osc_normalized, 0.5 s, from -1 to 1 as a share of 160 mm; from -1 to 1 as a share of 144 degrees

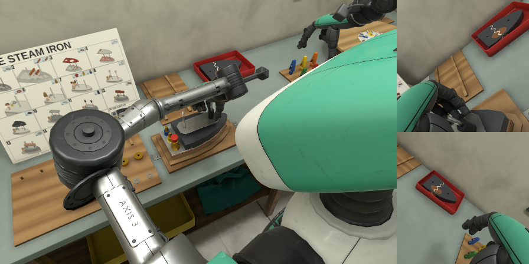R 381 -419 242, 1 0 -100, 98 -20 1, 96, tips 15 -12 123, 24 106 124, 6 106 125, -10 40 66, -21 40 59. L 500 -139 105, 4 -2 -100, -98 19 -4, 34, tips 15 -22 124, 21 -71 125, 4 -71 125, -13 -71 122, -28 -73 110. Base. Camera 73 240 655, 53 -40 -75, -63 -78 -2

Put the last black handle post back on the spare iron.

[0.000, 0.000, 0.000, 0.000, 0.000, 0.000, -1.00, 0.000, 0.000, 0.000, 0.000, 0.000, 0.000, 0.000, 0.000, 0.000, 0.000, 0.000, 0.000, 0.000, 0.000, 0.000, -0.002, 0.003, 0.208, 0.000, 0.000, 0.000, 0.29, 0.000, 0.000, 0.000, 0.000, 0.000, 0.000, 0.000, 0.000, 0.000, 0.000, 0.000, 0.000, 0.000, 0.000, 0.000, 0.000, 0.000, 0.000]
